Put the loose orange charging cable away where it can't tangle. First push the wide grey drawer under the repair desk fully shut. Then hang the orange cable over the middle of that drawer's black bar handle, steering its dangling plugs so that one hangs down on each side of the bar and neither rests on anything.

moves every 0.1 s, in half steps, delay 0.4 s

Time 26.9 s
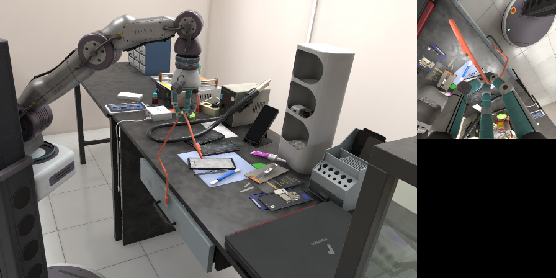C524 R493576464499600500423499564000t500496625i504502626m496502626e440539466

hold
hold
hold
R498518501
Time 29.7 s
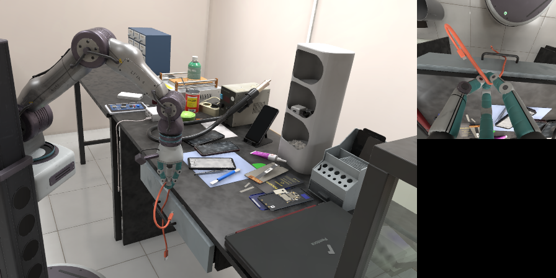C524 R485628457499600500495500600000t500496625i504502626m496502626e438538462

R472550502500540500500
R473550504500540500500
R476550504500540500500
R478554503500540500500
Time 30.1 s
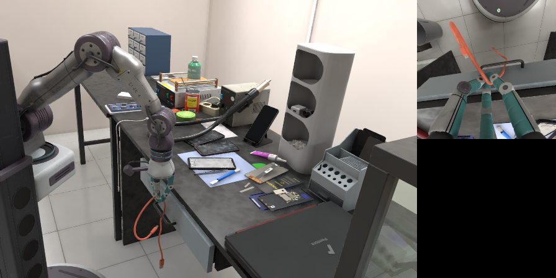C524 R479639457499600500524500597000t500496625i504502626m496502626e440540462

R482556502500536500500
R485552503500530500500
R489544502499522498500
R494528502499514498500
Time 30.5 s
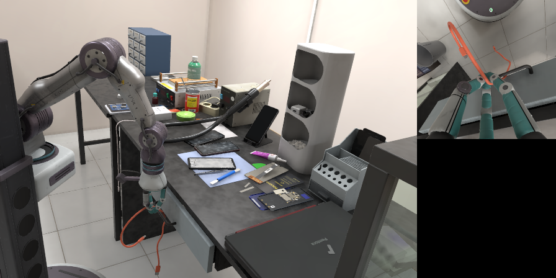C524 R474650457499600500550500587000t500496625i504502626m496502626e444544461

hold
hold
hold
hold
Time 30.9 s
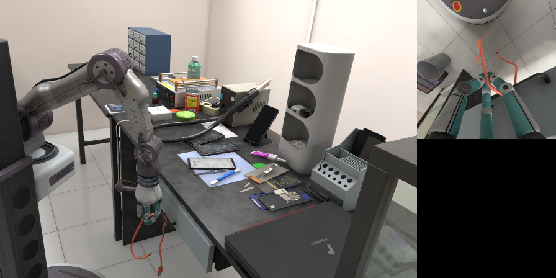C524 R472659458500600500563500577000t500496625i504503627m496503626e448550460

hold
hold
hold
hold
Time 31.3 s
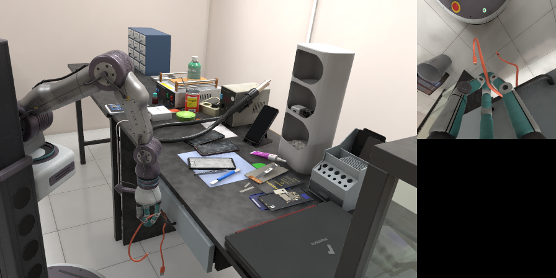C524 R472659458500600500564500577000t500496625i504502627m496503626e448550460

R499500503500500500500
hold
hold
R500498500
